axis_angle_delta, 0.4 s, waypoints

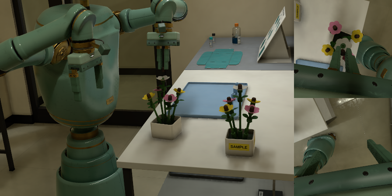R 361 -441 1083, 0 0 -100, 0 -100 0, 110. L 454 -95 1068, 3 -24 -97, -99 -11 0, 12. Base. Camera 1047 -1428 1457, -42 84 -33, 90 42 -8

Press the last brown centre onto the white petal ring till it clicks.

right position: 0.0 0.0 0.0
left position: 0.0 -0.9 -0.7; rotation: -0.93 -0.33 0.16 0.4; gripper: 0.0
base: 0.0 0.0 0.0
